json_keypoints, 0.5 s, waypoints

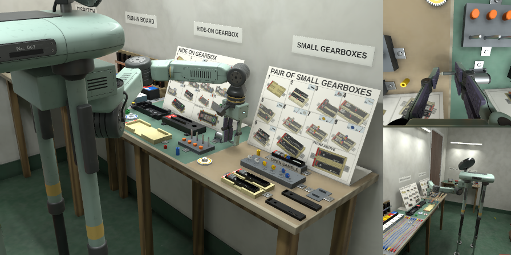R 711 -45 41, 0 8 -100, -1 100 8, 33. Base. Camera -265 -985 628, 59 71 -37, 77 -64 -1
{"arm": {"points": [711.3, -54.6, 160.7, 711.4, -71.0, 38.9, 711.0, -18.0, 43.4]}, "base": [0.0, 0.0, 0.000]}

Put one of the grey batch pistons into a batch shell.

{"arm": {"points": [661.0, -118.8, 224.7, 661.1, -138.9, 103.9, 660.8, -90.3, 105.6]}, "base": [0.0, 0.1, 0.000]}
